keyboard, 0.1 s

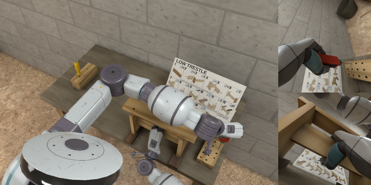R 80 1121 715, 46 20 86, 10 -98 17, 23, tips 22 30 149, 31 81 151, 6 66 152. L 363 988 579, 11 84 54, -99 8 8, 35, tips 22 -27 153, 30 -83 155, 6 -83 154. Base. Camera 1222, -3 77 64, 100 4 0

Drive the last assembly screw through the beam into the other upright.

R> x15 L> r4 x15
